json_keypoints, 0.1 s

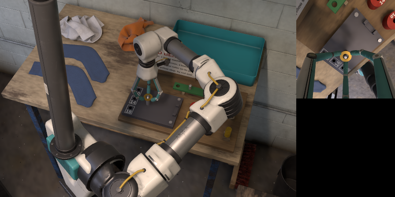R 444 151 90, 0 0 -100, -74 -67 0, 30, tips 0 -21 199, 19 11 199, -18 11 199. Camera -170 -567 1330, 39 46 -80, 75 -66 -1
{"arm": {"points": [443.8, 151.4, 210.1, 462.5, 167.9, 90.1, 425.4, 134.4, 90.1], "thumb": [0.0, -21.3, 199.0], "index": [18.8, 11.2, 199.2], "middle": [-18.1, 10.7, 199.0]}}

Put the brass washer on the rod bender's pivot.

{"arm": {"points": [443.6, 151.1, 193.3, 456.7, 162.5, 73.3, 430.7, 139.1, 73.3], "thumb": [0.0, -10.8, 196.2], "index": [6.5, 2.6, 195.2], "middle": [-6.2, 3.7, 195.1]}}
